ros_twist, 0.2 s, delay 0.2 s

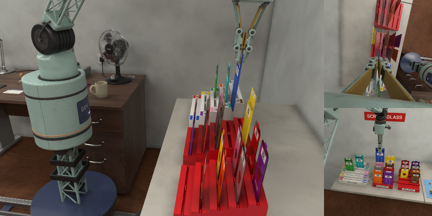R 834 -254 344, -5 0 -100, -100 -1 5, 1. Base. Camera 730 -1137 535, -16 90 -40, 99 17 0

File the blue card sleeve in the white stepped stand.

twist: {linear: {x: -0.088, y: 0.137, z: 0.127}, angular: {x: 0.00, y: -0.02, z: 0.00}}
gripper: {position: 0.000}
cmd_vel: {linear: {x: 0.000, y: 0.000}, angular: {z: 0.00}}
